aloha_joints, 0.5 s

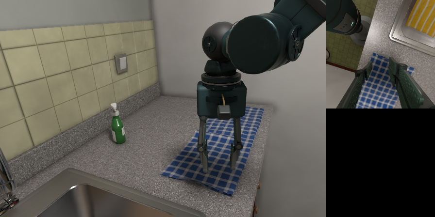R joints -4 -6 137 1 90 48, 437 32 99, 0 1 -100, 70 72 1, 58. Torso joints 179. Camera 89 419 454, 78 -50 -36, -56 -82 -8
[-0.071, -0.111, 2.390, 0.010, 1.570, 0.843, 0.35, 0.179]

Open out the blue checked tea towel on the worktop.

[-0.036, -0.113, 2.410, 0.003, 1.572, 1.125, 0.35, 0.179]
